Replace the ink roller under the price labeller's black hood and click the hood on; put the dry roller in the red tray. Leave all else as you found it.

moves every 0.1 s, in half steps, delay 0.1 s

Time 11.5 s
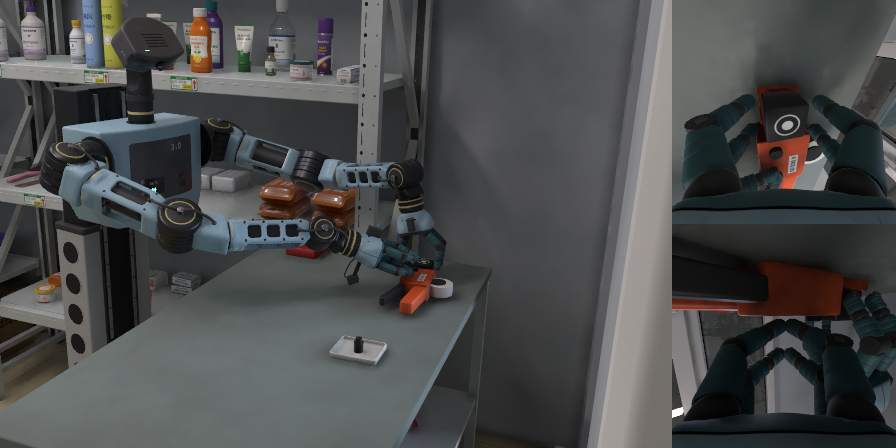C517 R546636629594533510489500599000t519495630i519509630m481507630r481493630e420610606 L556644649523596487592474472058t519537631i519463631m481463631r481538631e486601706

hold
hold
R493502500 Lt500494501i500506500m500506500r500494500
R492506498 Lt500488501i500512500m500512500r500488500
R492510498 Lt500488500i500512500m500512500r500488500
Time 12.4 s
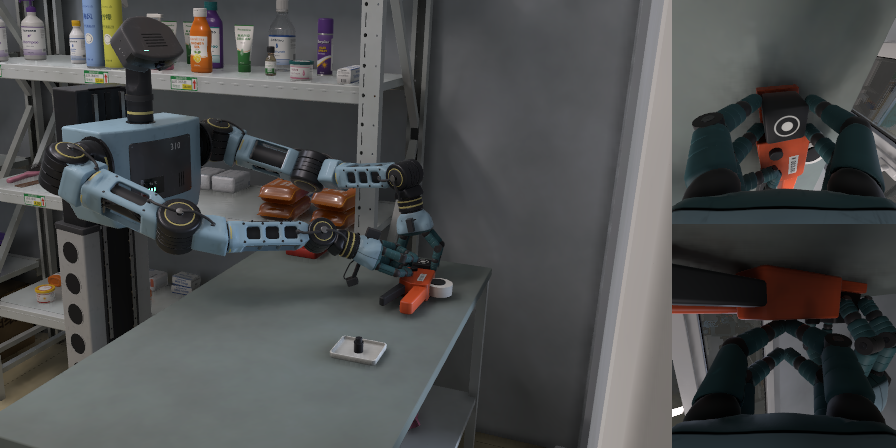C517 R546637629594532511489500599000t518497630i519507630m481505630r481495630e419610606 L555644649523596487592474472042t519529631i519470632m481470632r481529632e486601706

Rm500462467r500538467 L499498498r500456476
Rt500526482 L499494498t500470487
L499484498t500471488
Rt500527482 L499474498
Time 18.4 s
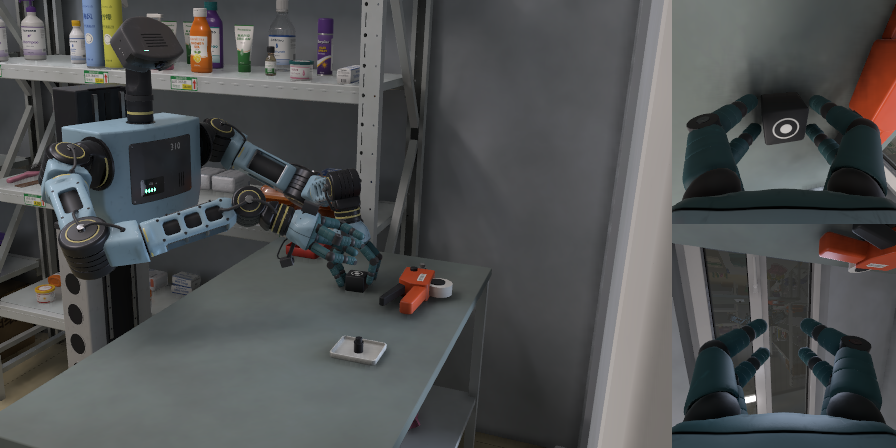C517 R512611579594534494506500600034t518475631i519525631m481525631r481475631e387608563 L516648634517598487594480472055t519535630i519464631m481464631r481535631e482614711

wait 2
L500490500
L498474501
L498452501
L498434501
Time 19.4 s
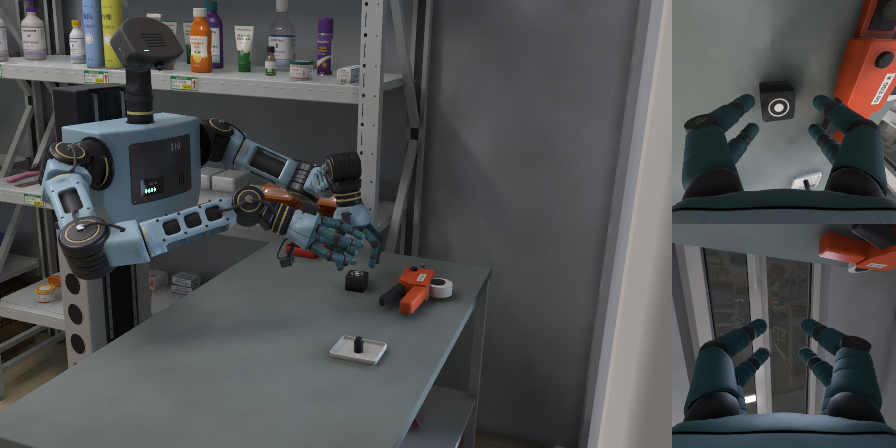C517 R512611579594534494506500600034t518475631i519525631m481525631r481475631e387608563 L516636634518598487594479472059t519538631i519462631m481462631r481537631e484609709

hold
hold
L498498501
hold
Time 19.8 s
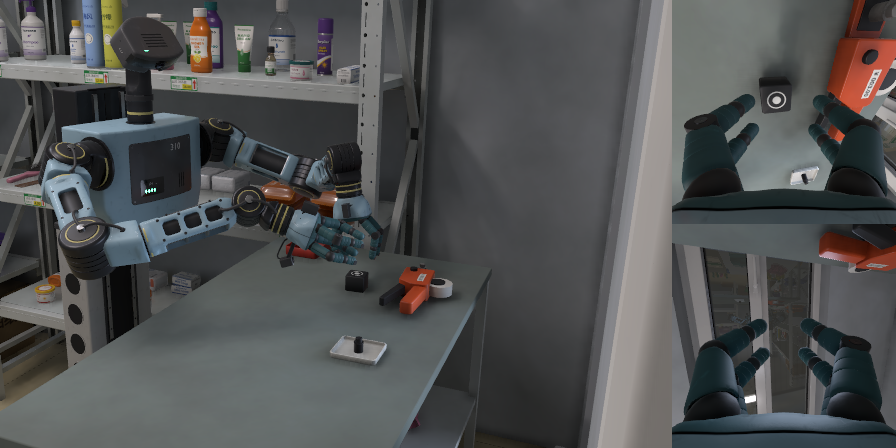C517 R512611579594534494506500600034t518475631i519525631m481525631r481475631e387608563 L516633634518598487594480472059t519538631i519462631m481462631r481537631e485606709

hold
hold
hold
L501500502
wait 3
L498498501
hold
hold
L499498503
L500498507 B500499499
L502498511500498500500 B500499497
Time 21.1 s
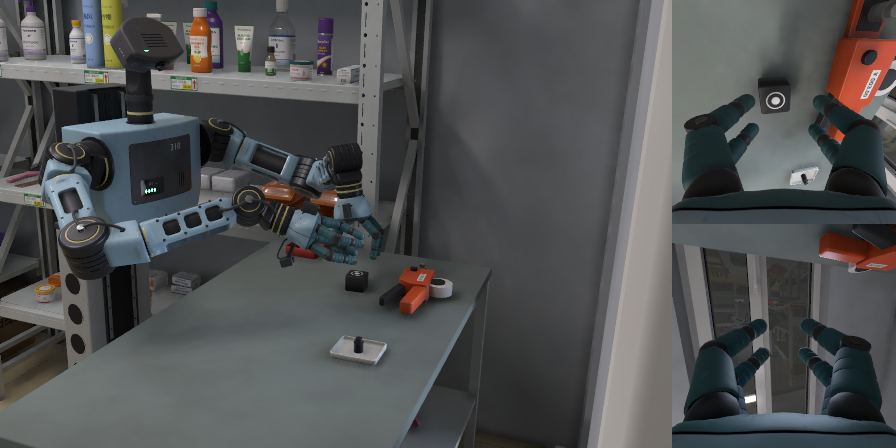C517 R512611579594534494506500600034t518475631i519525631m481525631r481475631e387608563 L517633634518598487594480472059t519538631i519462631m481462631r481537631e485606709

L503500515 B500498495
L504500521500496500500 B500497493
L507500529500496500500 B501496492
L509498535500494500500 B501496490
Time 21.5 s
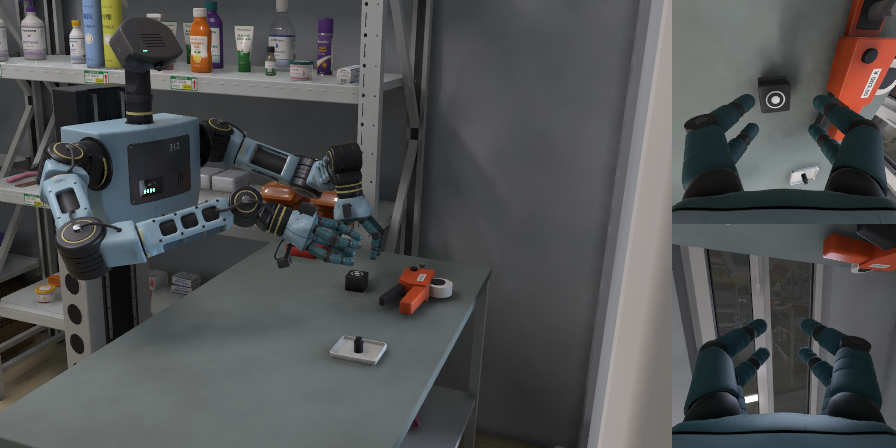C517 R510611577594534493508500600034t518475631i519525631m481525631r481475631e386608562 L516633634517598487594480472059t519538631i519462631m481462631r481537631e485606709

L513498540500494500500 B500495489
L514498544500494500500 B500495487
L514498551500494500500 B500494486
L516498555500492500500 B501493485
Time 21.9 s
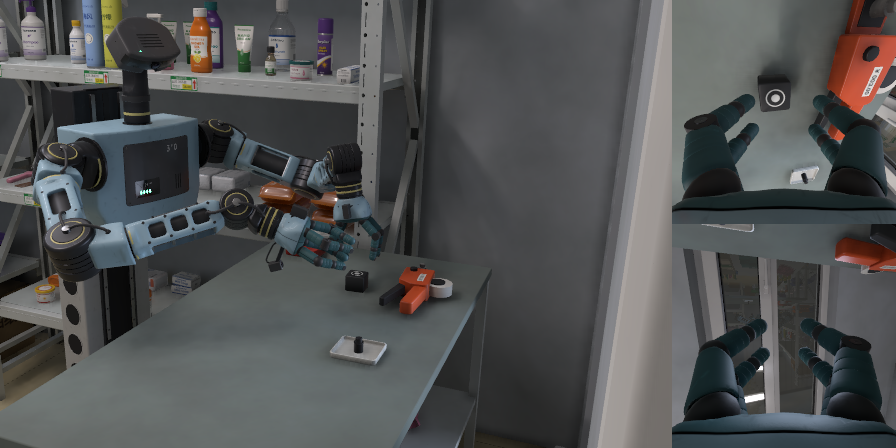C517 R506611570594534490511500599034t518475631i519525631m481525631r481475631e381608560 L516633633517598487594480472059t519538631i519462631m481462631r481537631e485607708

L520500560500492500500 B501493484
L520500563500490500500 B501492482
L523500568500490500500 B500492480
L523498574501490502500 B501491479
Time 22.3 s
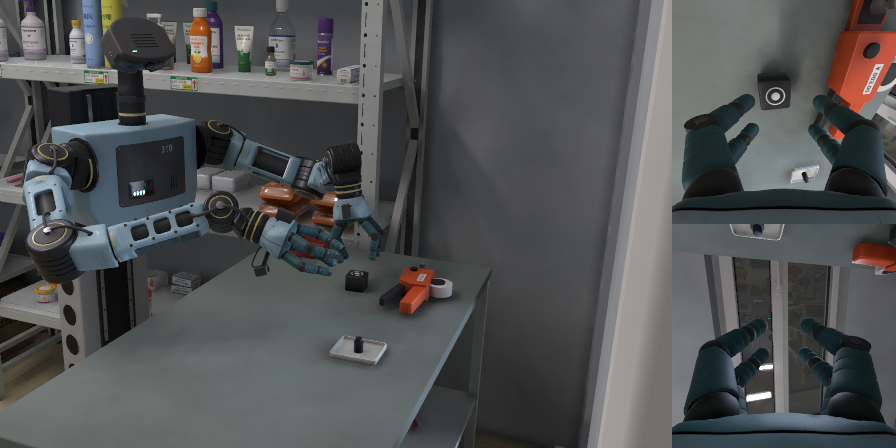C517 R499611562593534486516499599034t518475631i519525631m481525631r481475631e374608557 L516633632517598487594479471059t519538631i519462631m481462631r481537631e486607708

L523498577503488500500 B501491479
L526498580503488500500 B501490478
L527500583502488499500 B500490477
L527498586500488500500 B501490476
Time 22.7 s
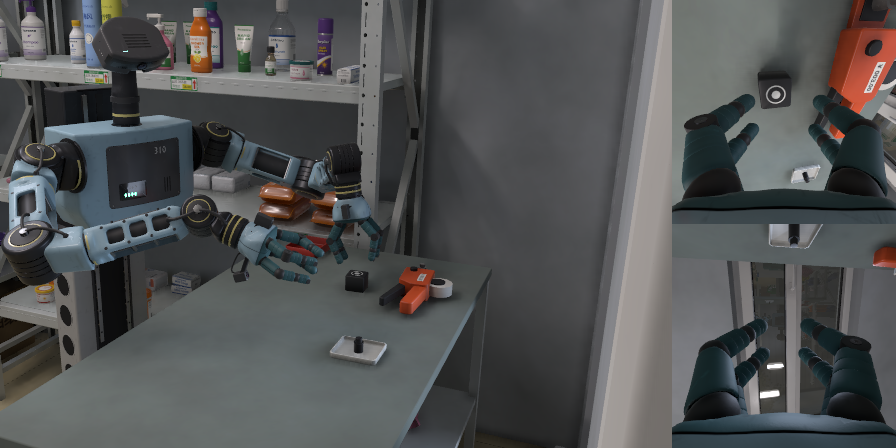C517 R490611551592534480522500598034t518475631i519525631m481525631r481475631e365608554 L516633632517598487594480471059t519538631i519462631m481462631r481537631e486607707

L527498590500488500500 B501490476
L530498591500486500500 B501490476
L530498592500486500500 B500489475
L529498594500486500500 B501489474
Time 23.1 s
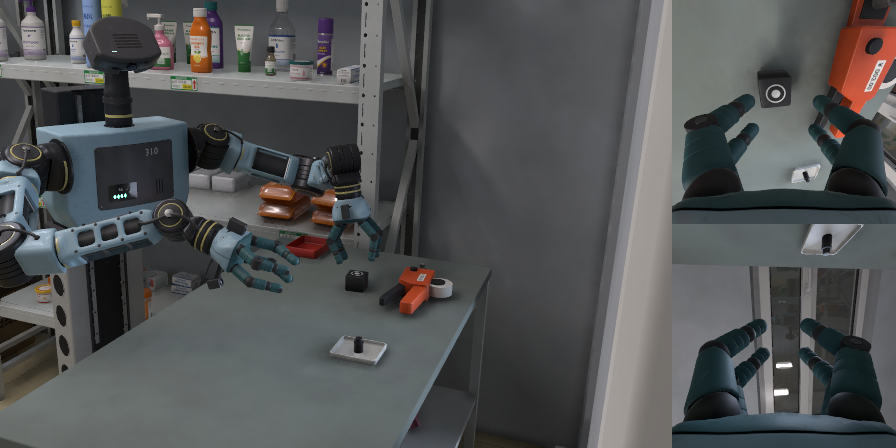C517 R479611539590534473528500596034t518475631i519525631m481525631r481475631e354608551 L516633632517598487593479471059t519538631i519462631m481462631r481537631e485605708

L529498595500486500500 B501489474
L530498593501486501500 B501489475
L530500594502486501500 B501489475
L529498594501486498500 B501489475
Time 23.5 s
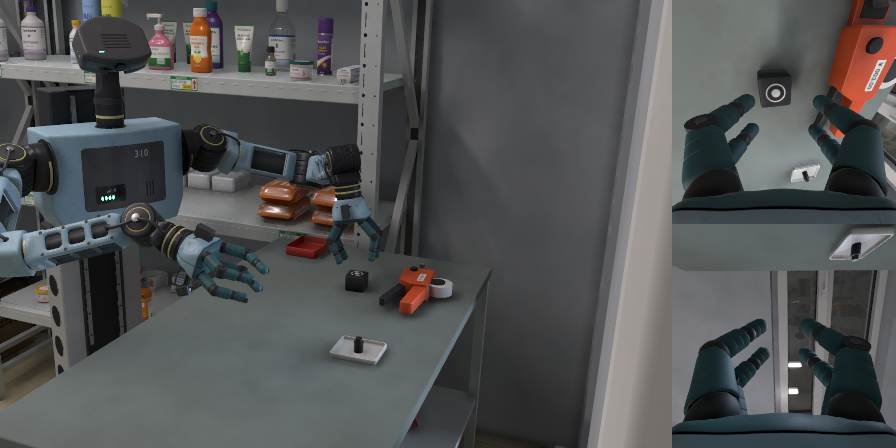C517 R466611528588534467535500594034t518475631i519525631m481525631r481475631e342608549 L516633631517598486594480471059t519538631i519462631m481462631r481537631e483601709

L528498594501488498500 B501489475
L530498593501488498500 B500489475
L528496590500488500500 B500490475
L528496588500488500500 B501490476
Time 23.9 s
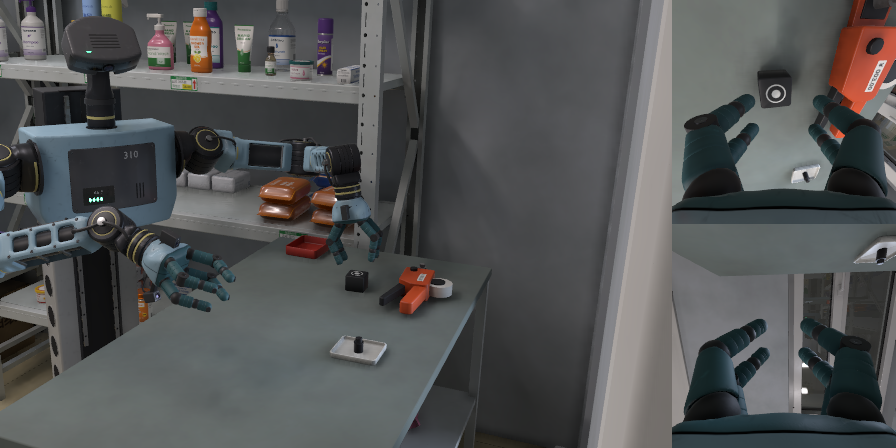C517 R452611517585534460542500591034t518475631i519525631m481525631r481475631e330608547 L516633631517598487593479471059t519538631i519462631m481462631r481537631e480592710

L526496586502488501500 B501490477
L527498582502488501500 B501490478
L524498579500488500500 B501491479
L523496577500488500500e465426535 B501491480
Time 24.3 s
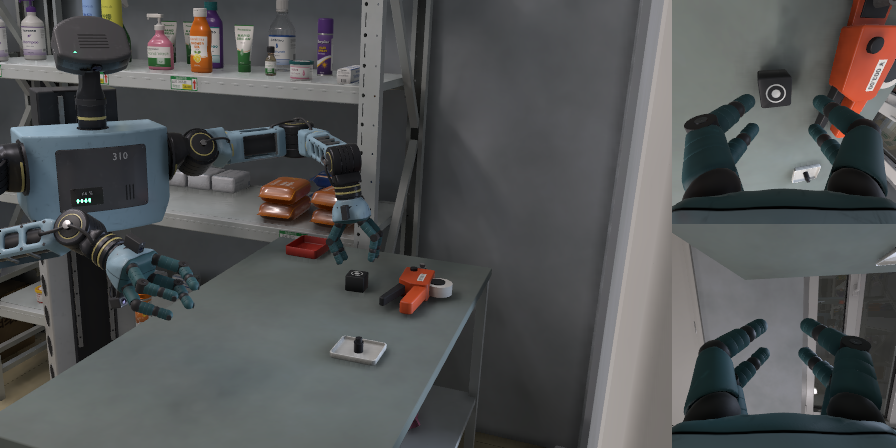C517 R439611509583534455548500588034t518475631i519525631m481525631r481475631e320608547 L516633631517598487593480470059t519538631i519462631m481462631r481537631e476579709

L524498574500488500500e467436529 B500492481
L522498570501490498500 B500492482
L519496565501490498500 B501493483
L518496560501492498500 B501493484
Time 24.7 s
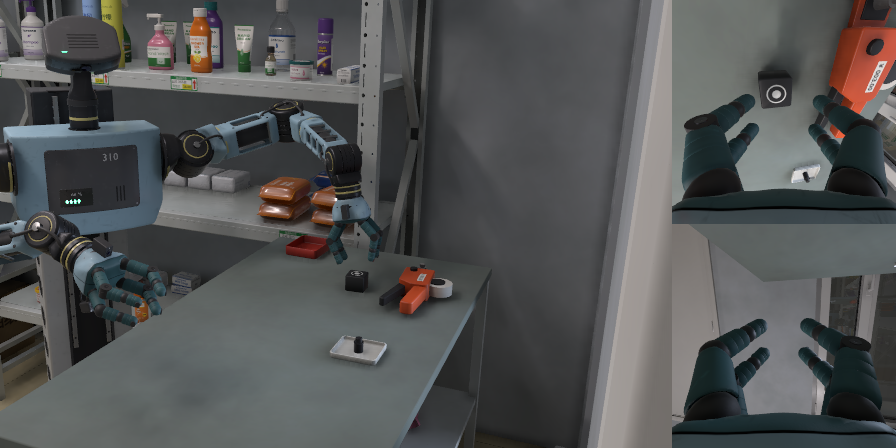C517 R428611503580534450553500585034t518475631i519525631m481525631r481475631e311608547 L516633632517598487594480471059t519538631i519462631m481462631r481537631e470567706

L517498554500492500500 B501494486
L515498550500492500500 B500495487
L513498546 B500495489
L511498541500494500500 B500496490
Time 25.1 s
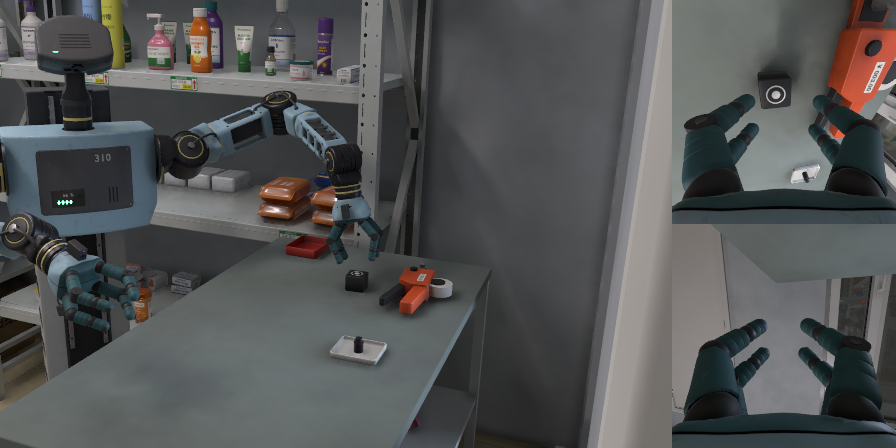C517 R419611498578534447557500582034t518475631i519525631m481525631r481475631e304608548 L516633632517598487594479471059t519538631i519462631m481462631r481537631e466562703

L508498535 B501496492
L508498526500496500500 B500497493
L506498520502496501500 B500498495
L502498514 B500499497
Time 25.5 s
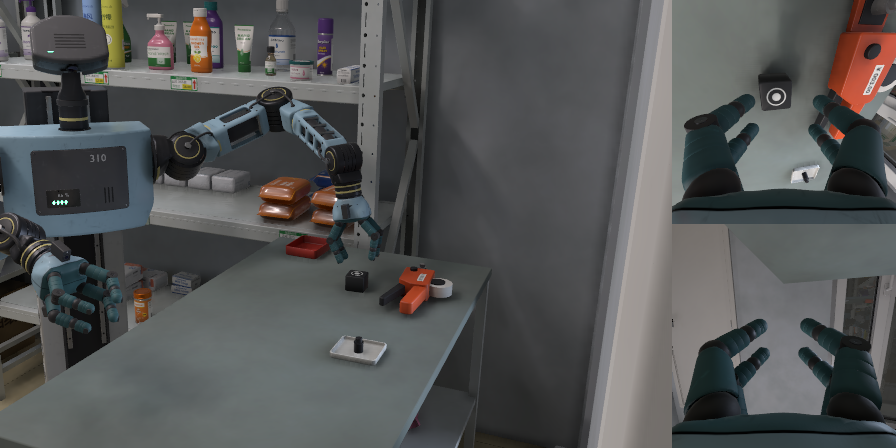C517 R414611495576534445559500581034t518475631i519525631m481525631r481475631e300608548 L516633633517598487594480471059t519538631i519462631m481462631r481537631e463560701

L501498512
hold
hold
hold
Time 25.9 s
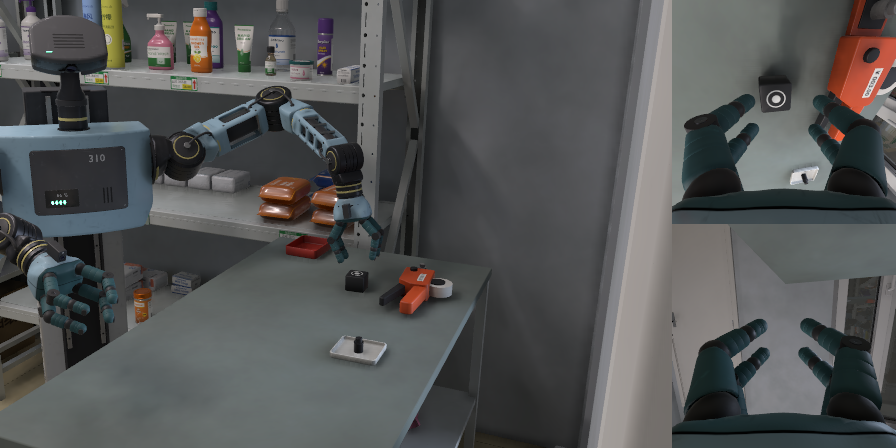C517 R412611495576534444559500581034t518475631i519525631m481525631r481475631e299608548 L516633634517598487594480472059t519538631i519462631m481462631r481537631e463560701

L514498508506502501500t500498500i500502500m500502500r500497500
L533496515513504501500t500488500i500512500m500512500r500488500
L565496527523508502500t500488500
L589494535532510501500t500496500i500504500m500504500r500497500
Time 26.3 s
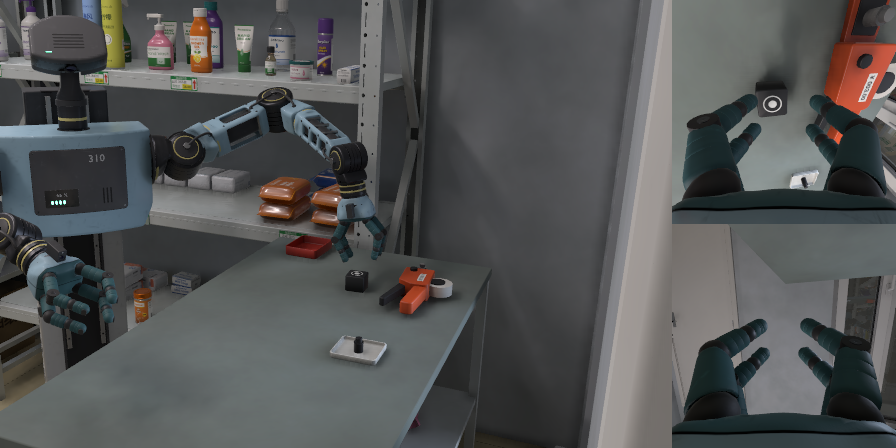C517 R412611495576534444559500581034t518475631i519525631m481525631r481475631e299608548 L519633635516598491594482470047t519531631i519468631m481468631r481532631e464561700

L608494543539512500500t500491498i500514497m500514497r500486497
L617492547542512499500t500497500i500504500m500504500r500496500
L622494556545510498500t500490498i500516496m500516496r500485497e559668412
L617500561544506500500t500501501i500498501m500498501r500502501e545678384
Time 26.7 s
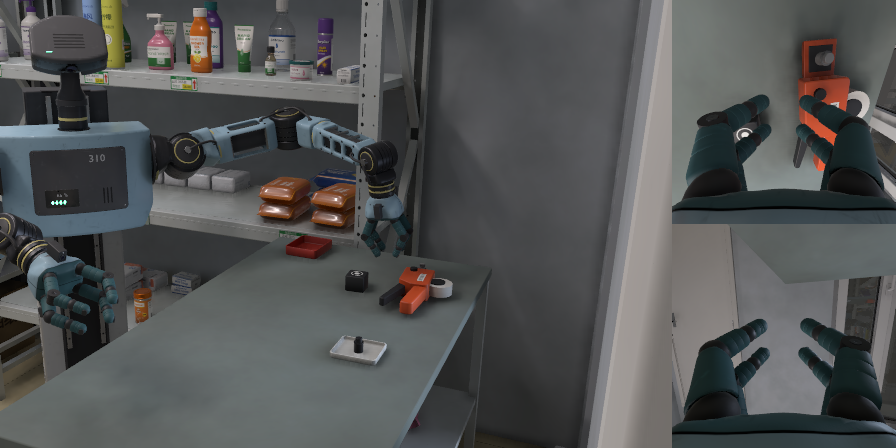C517 R412611495576534444559500581034t518475631i519525631m481525631r481475631e299608548 L540631642517598512590490459027t519522630i519479630m481479630r481521630e474577688

L601508558541504501500
L580510542537504501500
L554506522529504498500
L535504511521504496500
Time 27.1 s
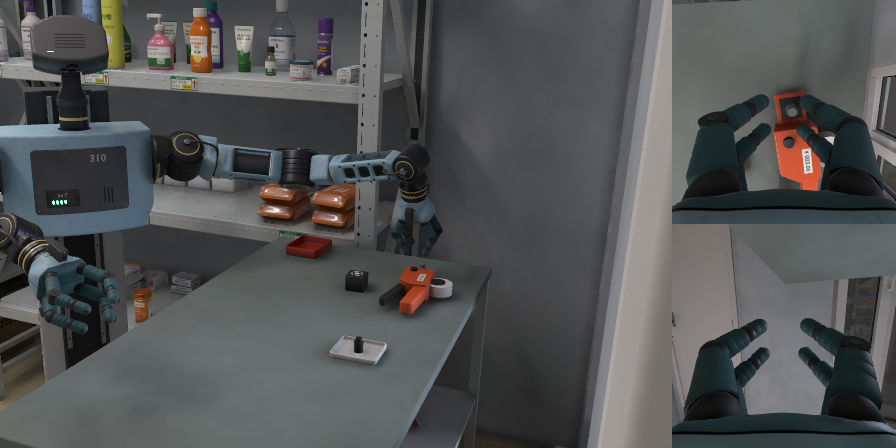C517 R413611495576534444559500581034t518475631i519525631m481525631r481475631e299608548 L555633651515594530590499456032t519524631i519476631m481476631r481523631e479594670

L519504506
L511504505
hold
L499500502
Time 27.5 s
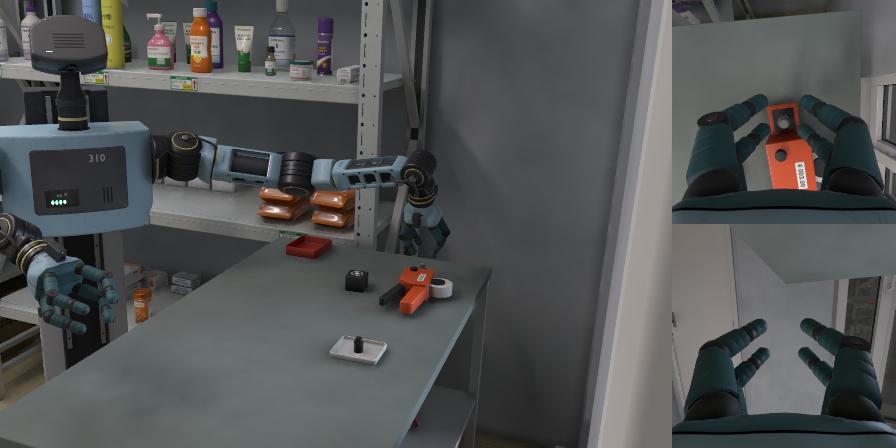C517 R412611495576534444559500581034t518475631i519525631m481525631r481475631e299608548 L557633652517592534589500455032t519524631i519476631m481476631r481524631e479594665

L497498501501500498500
hold
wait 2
L496498500
L496506500
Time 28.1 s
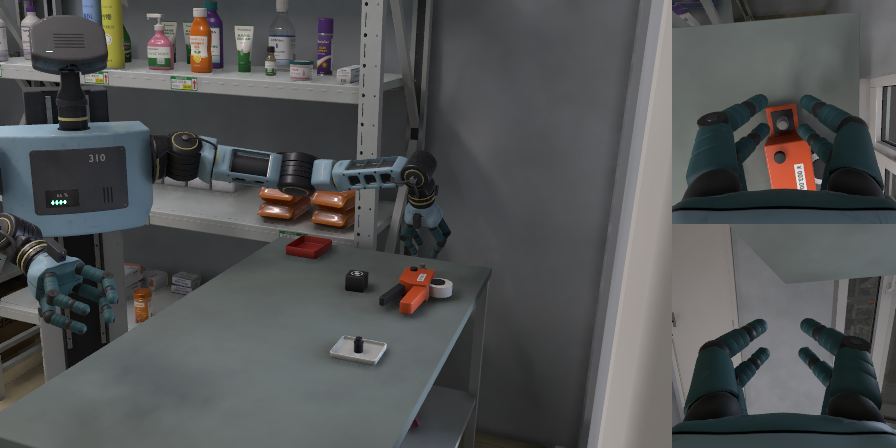C517 R412611495576534444559500581034t518475631i519525631m481525631r481475631e299608548 L558634652517592535589500455032t519524631i519476631m481476631r481524631e479594665

L495518502
L495534502
L495546502
L495548502
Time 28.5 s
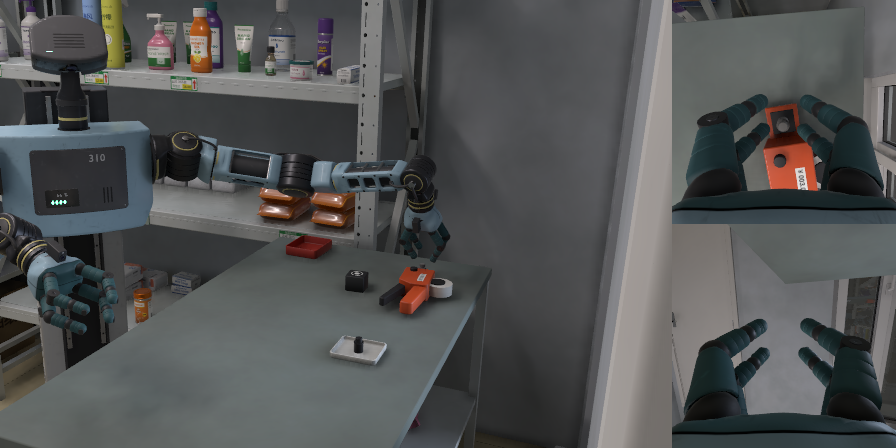C517 R412611495576534444559500581034t518475631i519525631m481525631r481475631e299608548 L557637652517592535589500455032t519524631i519476631m481476631r481524631e479595666

L495542502
L495530502
hold
hold
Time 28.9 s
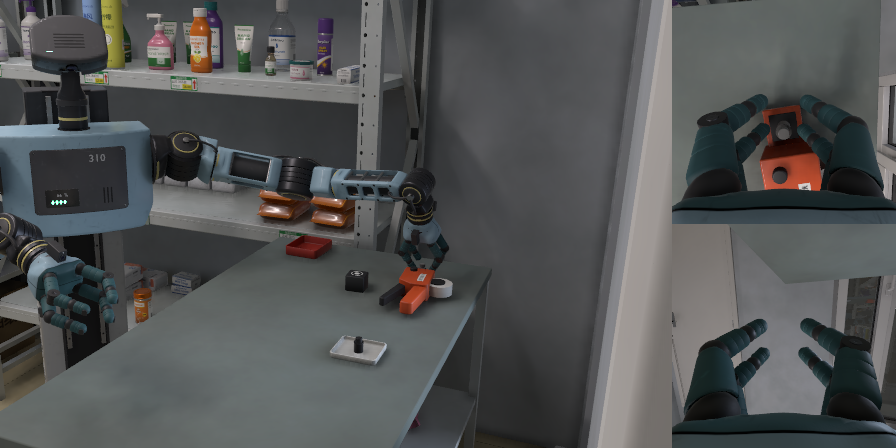C517 R412611495576534444559500581034t518475631i519525631m481525631r481475631e299608548 L557644652517592535589500455032t519524631i519476631m481476631r481524631e479597666

hold
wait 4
L495496502
hold
hold
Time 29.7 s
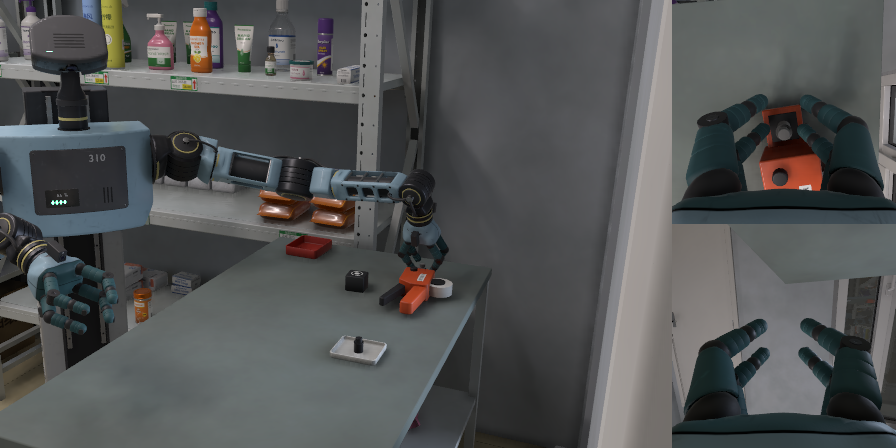C517 R412611495576534444559500581034t518475631i519525631m481525631r481475631e299608548 L557644652517592535589500455032t519524631i519476631m481476631r481524631e479597667

L496498500
hold
L496498500
hold
Lt500490500i500505500m500505500r500490500
hold
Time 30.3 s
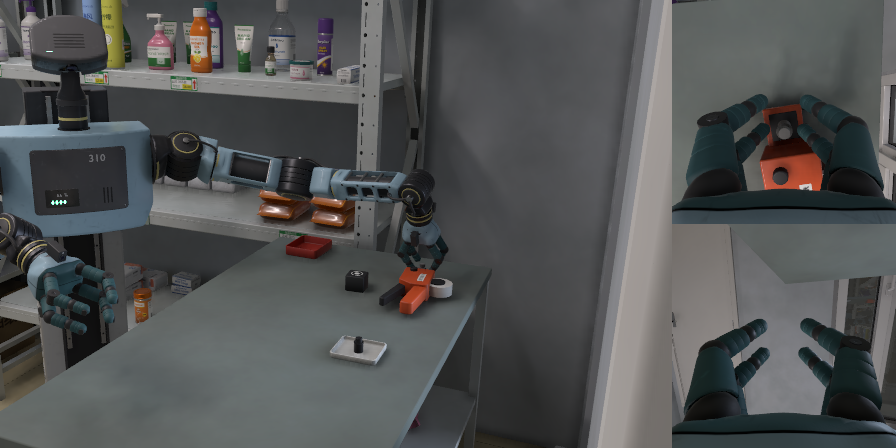C517 R412611495576534444559500581034t518475631i519525631m481525631r481475631e299608548 L557644652517592535589500455032t519524631i519476631m481476631r481524631e479597667

Lt500495500i500506500m500506500r500496500
Lt500497500i500505500m500506500r500496500
Li500505500m500505500
Lt500497499i500503499m500503499r500497499
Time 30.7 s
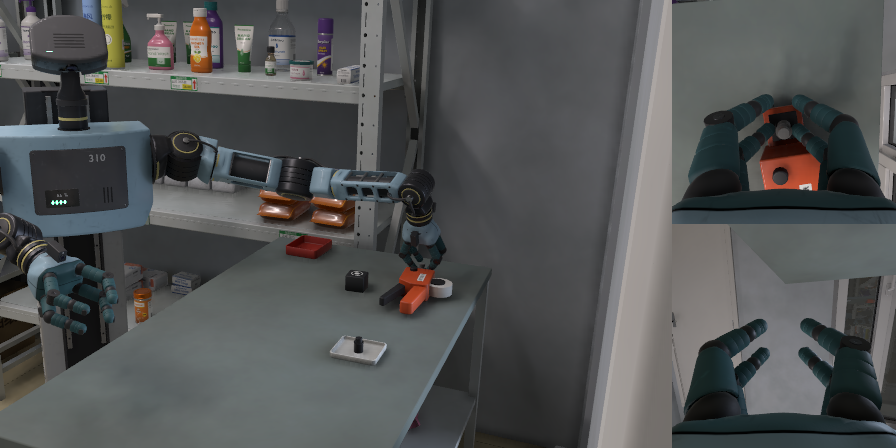C517 R412611495576534444559500581034t518475631i519525631m481525631r481475631e299608548 L557644652517592535589500455016t519515631i519483631m481483631r481516631e479597667

Lt500494498i500507497m500507497r500492497
Lt500499500i500502500m500502500r500499500
L497490503t500502501m500502501
L497474503t500503501m500502500r500499501
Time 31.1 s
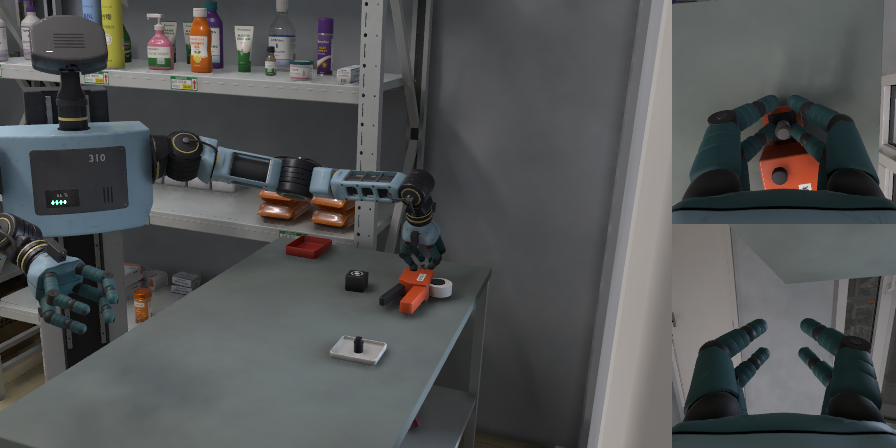C517 R412611495576534444559500581034t518475631i519525631m481525631r481475631e299608548 L557644652517592535589500455009t519512630i519487630m481484631r481515631e479597667

L495456502501498498500m500503499
L492442503501496498500m500503499
L474440515500486500500r500497499
L445446535500470500500m500503499e496470564
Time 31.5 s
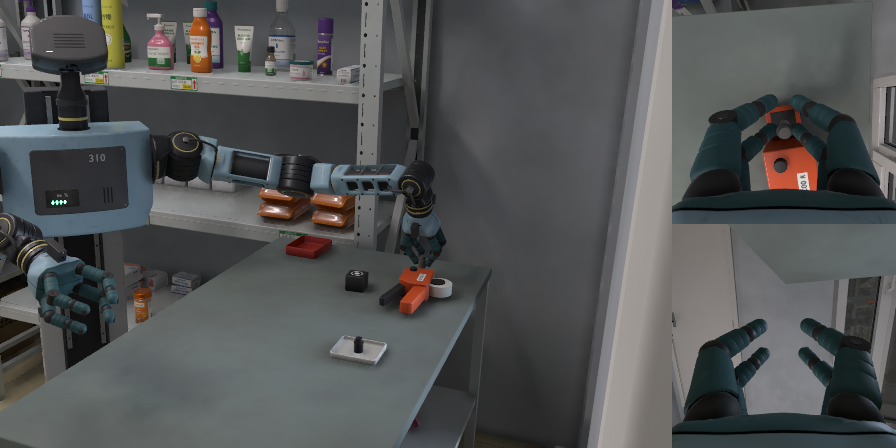C517 R412611495576534444559500581034t518475631i519525631m481525631r481475631e299608548 L557638652518592535590500456012t519514631i519486631m481485631r481516632e479596667

L413460558498452499500
L387474577500436500500r500497499
L366484585499428502500m500504499r500496499e458356624
L354490588500422504500
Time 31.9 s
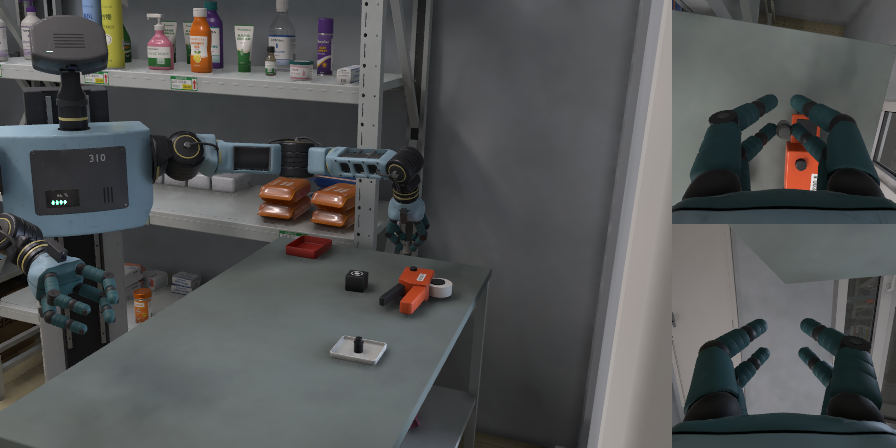C517 R413611495576534444559500581034t518475631i519525631m481525631r481475631e299608548 L545632661510592538598498480012t519514631i519486631m481485631r481515632e477588682

L348496592498416504500r500496498
L348500597498412505500
L349502599498412505500m500504499r500496498
L352502598498414505500
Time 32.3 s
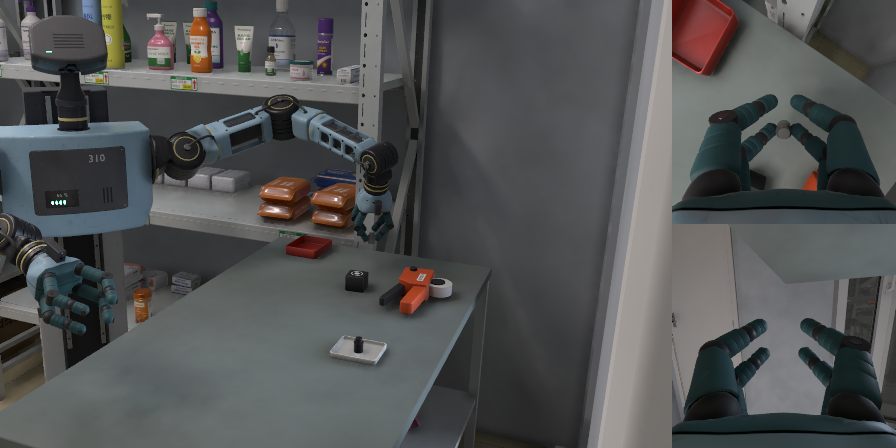C517 R412611495576534444559500581034t518475631i519525631m481525631r481475631e299608548 L519631676491592538596498527012t519514631i519486631m481485631r481515631e464561700

L352500597498414504500m500505499
L355500595498416504500r500495499
L364500589498422504500e402454553
L383504577498432504500
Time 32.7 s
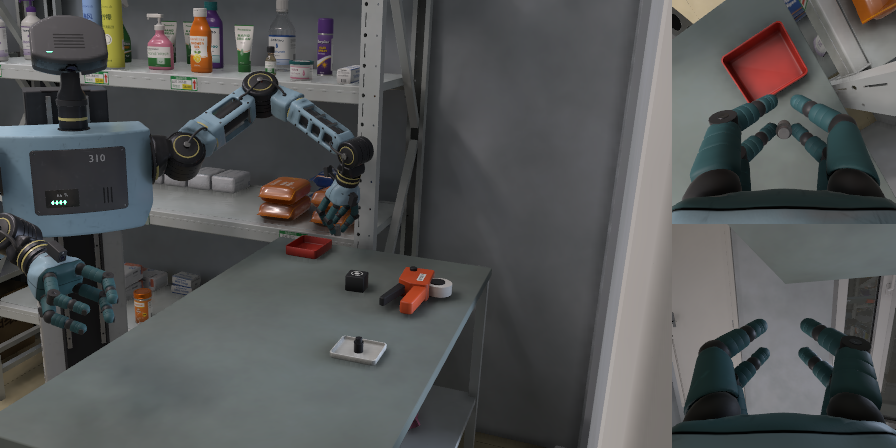C517 R412611495576534444559500581034t518475631i519525631m481525631r481475631e299608548 L500632689477592531579499562012t519514631i519486631m481485632r481515631e453552707

L409510558499448502500m500505498
L439518539499464502500r500495498
L465520520
L483516510m500505498r500494498
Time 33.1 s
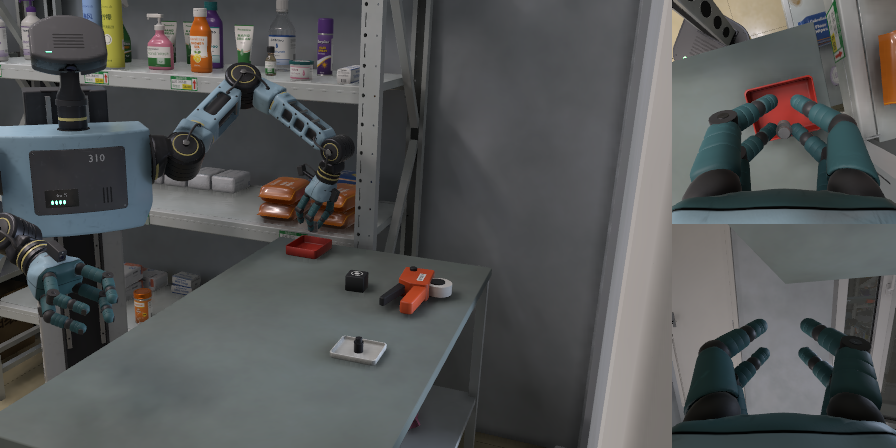C517 R412611495576534444559500581034t518475631i519525631m481525631r481475631e299608548 L486633698469592523559500581012t519514631i519486631m481485632r481515631e441548713

L491510505
L497506503
Lr500494498
hold
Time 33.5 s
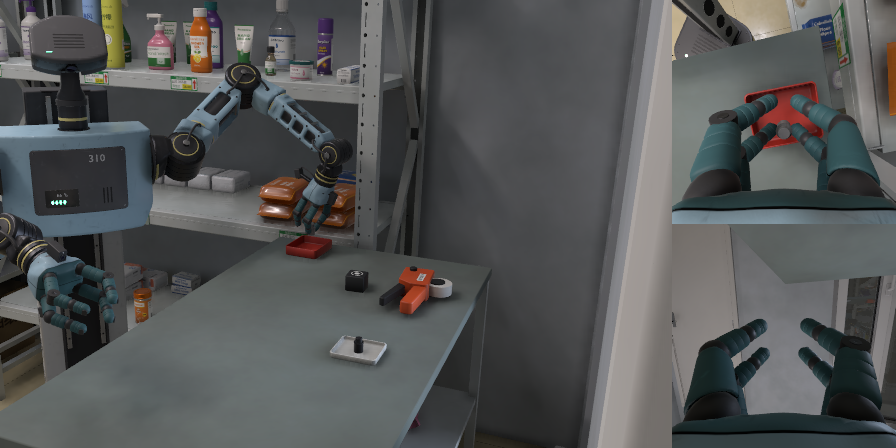C517 R412611495576534444559500581034t518475631i519525631m481525631r481475631e299608548 L485635698468592522557500582012t519514631i519486631m481485631r481515631e440548713

L497498501m500506498
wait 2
L497512501r500493498
L500528500500498500500m500506497
L500546500
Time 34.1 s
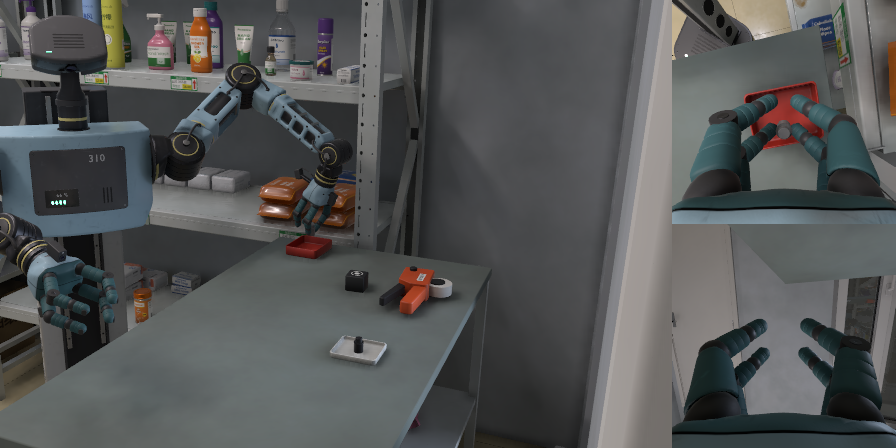C517 R412611495576534444559500581034t518475631i519525631m481525631r481475631e299608548 L484636698468592522557500582012t519514631i519486631m481485631r481515631e441548713

L502554501r500493497
L500550500
L498540499
L497524501m500507498
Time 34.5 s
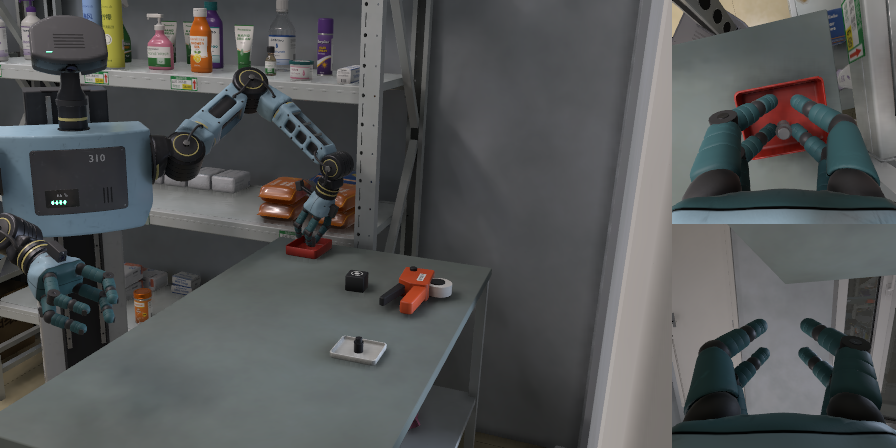C517 R413611495576534444559500581034t518475631i519525631m481525631r481475631e299608548 L485644698467592522556500583012t519514631i519486631m481485631r481514631e445550712

hold
hold
L497500501
hold
Lm500508498
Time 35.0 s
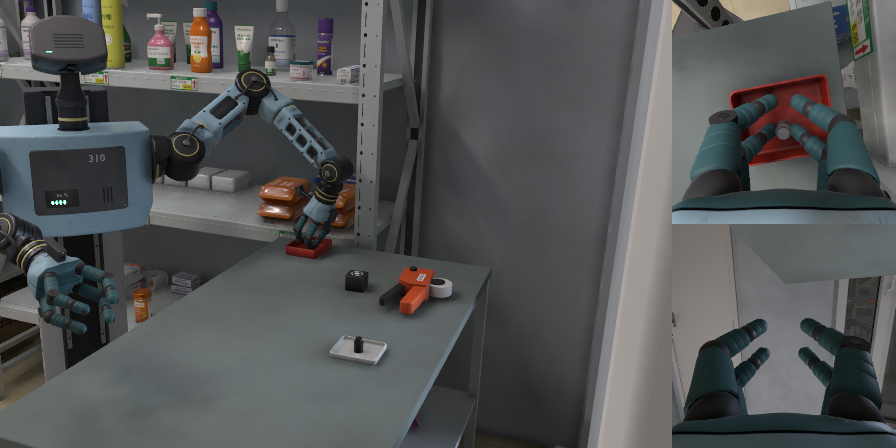C517 R412611495576534444559500581034t518475631i519525631m481525631r481475631e299608548 L485647698468592522556500583012t519514631i519486631m481485631r481514631e446551712

hold
Lr500493498
hold
L500500500
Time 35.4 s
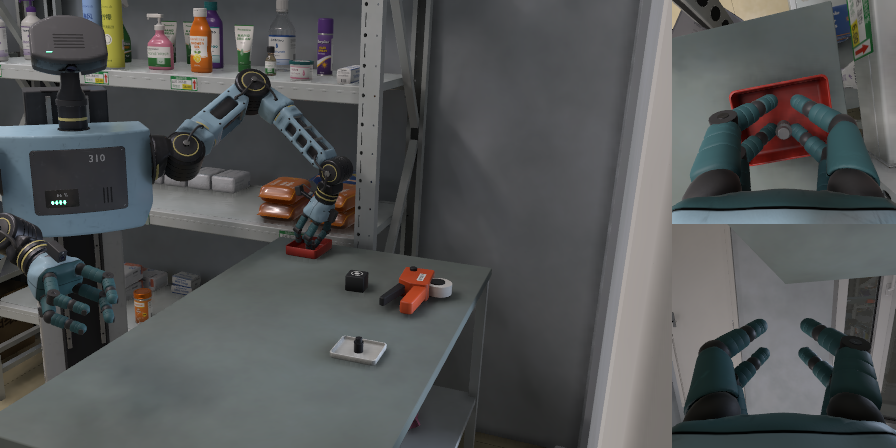C517 R412611495576534444559500581034t518475631i519525631m481525631r481475631e299608548 L485647698468592522556500583012t519514631i519486631m481486631r481514631e446551712

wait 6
Lm500508497
Lr500492497
hold
hold
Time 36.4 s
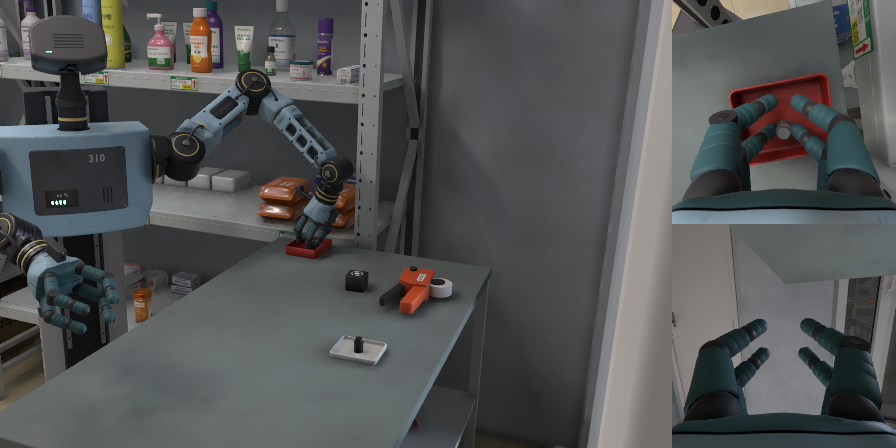C517 R412611495576534444559500581034t518475631i519525631m481525631r481475631e299608548 L485647698468592522556500583012t519514631i519486631m481486631r481514631e446551712

hold
Lt500510500i500490500m500497498r500503498
Lm500495498r500505498
Lm500493499r500506499
L497498501m500493500r500507500
Li500498500m500494501r500506501
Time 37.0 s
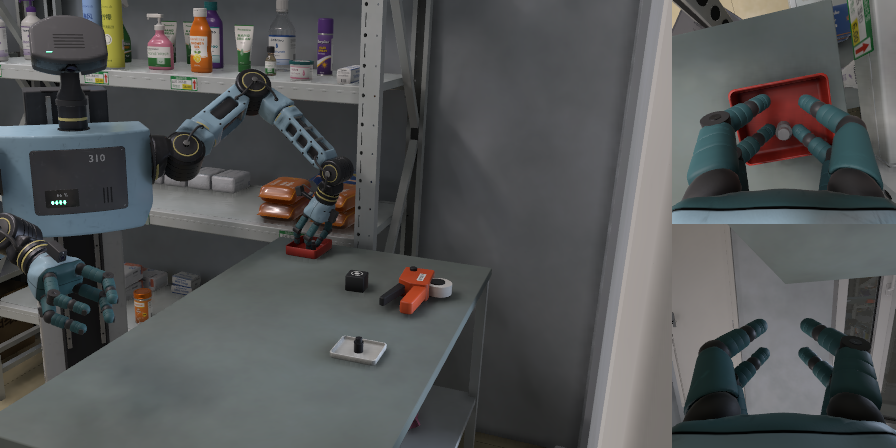C517 R412611495576534444559500581034t518475631i519525631m481525631r481475631e299608548 L485647698468592522556500583029t519523631i519477631m481482630r481518630e446551712

Lm500496501r500504501
L497490501
L497472501r500501501e487496505
L499452497500502500500e480490506
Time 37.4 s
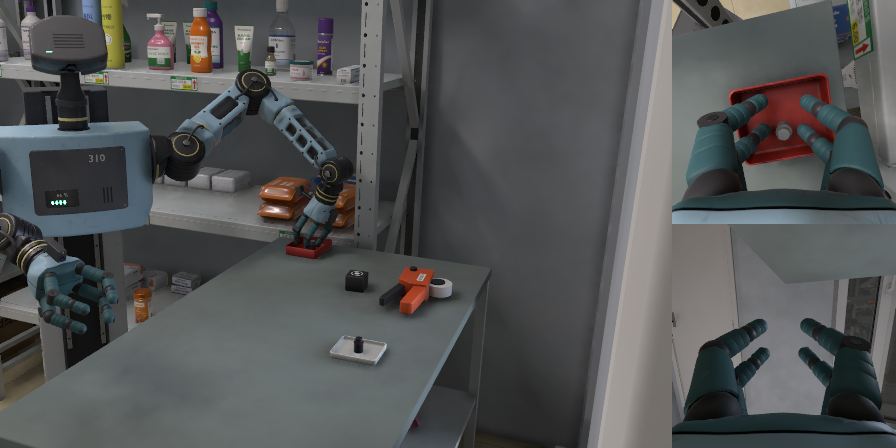C517 R412611495576534444559500581034t518475631i519525631m481525631r481475631e299608548 L485647698468592522556500583032t519524631i519476631m481476631r481524630e446551712

L500432489498506499500
L505430463495520496500
L514444419492542492500
L523464379488564488500
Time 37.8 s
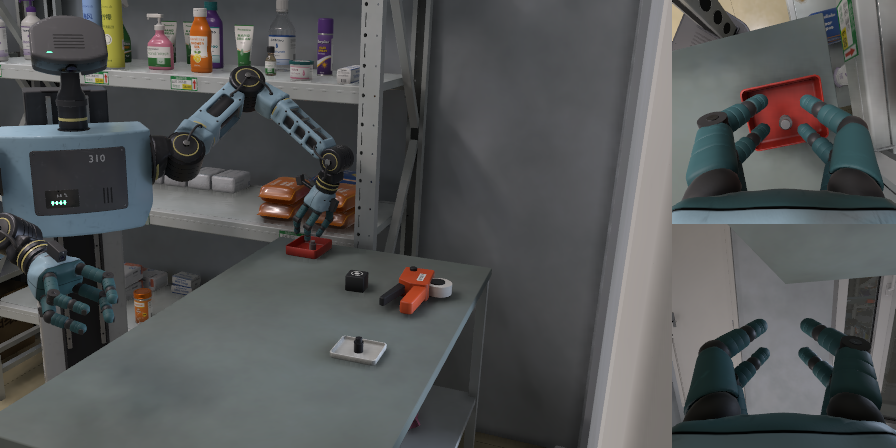C517 R412610495576534444559500581034t518475631i519525631m481525631r481475631e299608548 L486637695470593523561500579032t519524631i519476631m481476631r481524631e442548712

L528480348486580487500e547520483
L532490335481588487500
L533494331479592488500
L534496329477594492500
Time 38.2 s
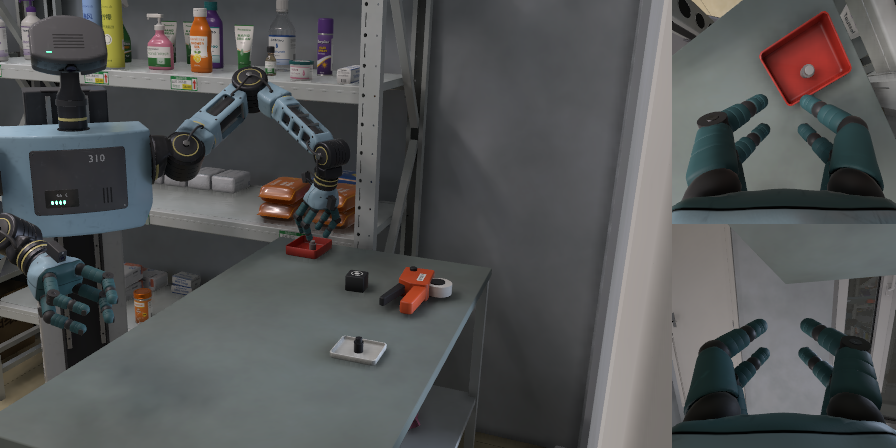C517 R412611495576534444559500581034t518475631i519525631m481525631r481475631e299608548 L490634676484595525585500553032t519524631i519476631m481476631r481524631e448551710

L535496327478594495500
L535498327481594498500
L536498326485594500500e596600427
L534498325489596500500e596628407
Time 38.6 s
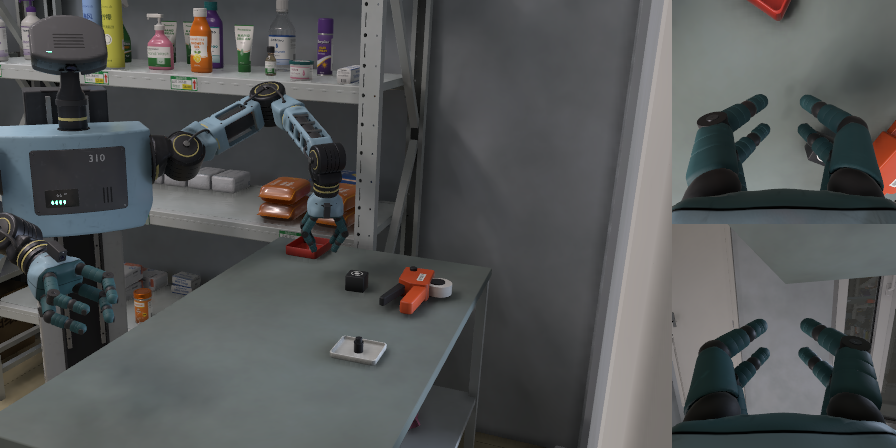C517 R412611495576534444559500581034t518475631i519525631m481525631r481475631e299608548 L497633649498598520600501505032t519524631i519476631m481476631r481524631e461559703

L534498325492596499500e589662388
L535500327496596498500e572682361
L534500329501596498500
L533500327505598493500
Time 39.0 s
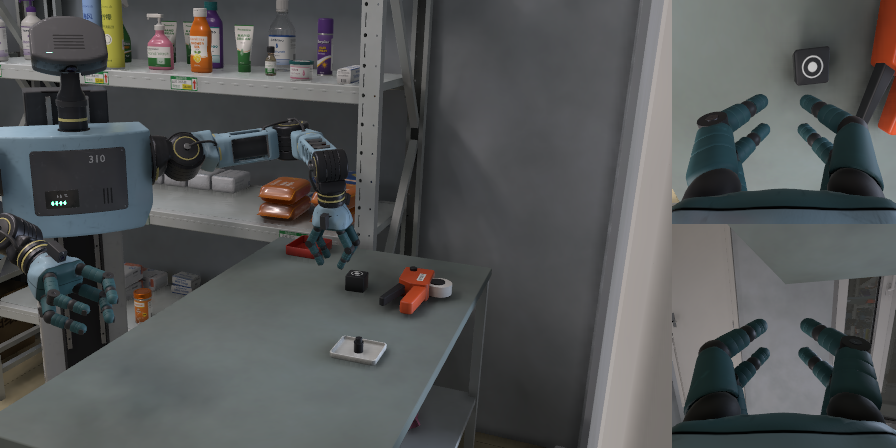C517 R412611495576534444559500580034t518475631i519525631m481525631r481475631e299608548 L503633622507599514589500455032t519524631i519476631m481476631r481524631e475582687

L530496323510600487500e507578315
L528496322511600481500e493536328
L529494325511600476500
L530494328508600473500
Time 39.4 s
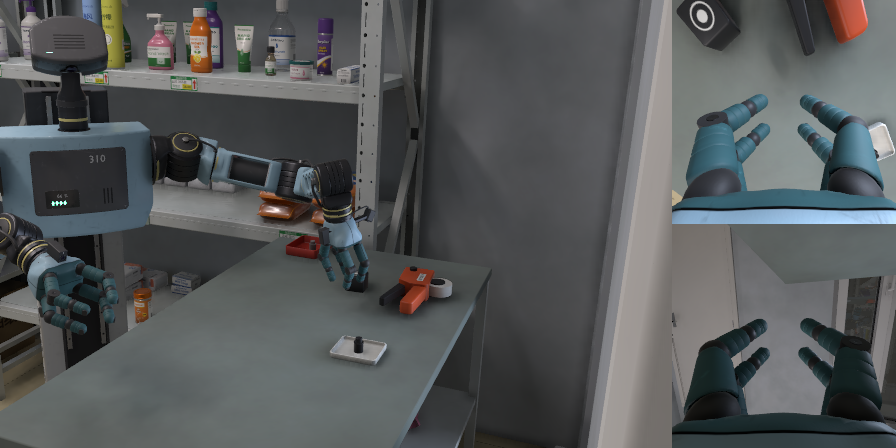C517 R413611495576534444559500580034t518475631i519525631m481525631r481475631e299608548 L509633595516598511554501416032t519524631i519476631m481476631r481524631e478599660

L531494330504600471500
L532494339501596472500
L528496357499586473500
L522498385497570477500
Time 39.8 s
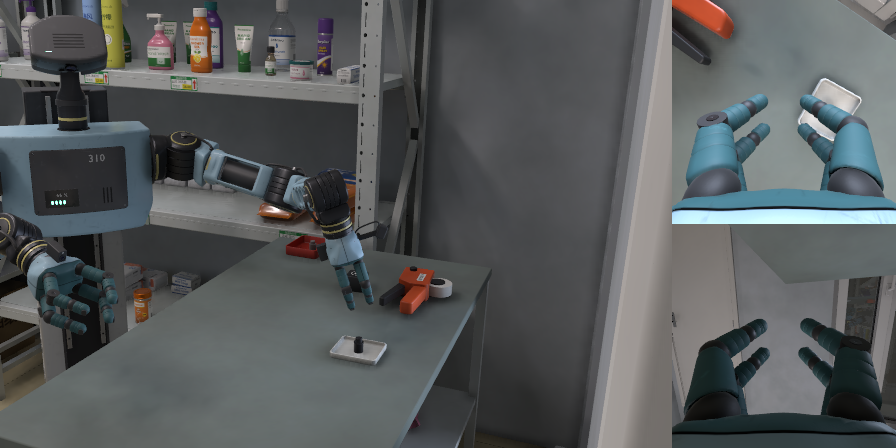C517 R412611495576534444559500580034t518475631i519525631m481525631r481475631e299608548 L515633568532595502505500400032t519524631i519476631m481476631r481524631e474597639

L517502418495552482500
L510506448495534487500
L506508472497520492500
L501508487
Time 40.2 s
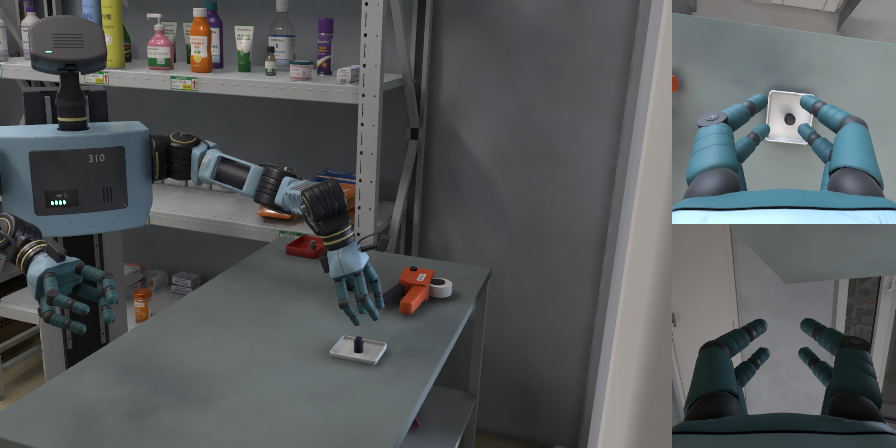C517 R412611495576534444559500581034t518475631i519525631m481525631r481475631e299608548 L518633552539591489473500404032t519524631i519476631m481476631r481524631e470595630

hold
hold
hold
hold
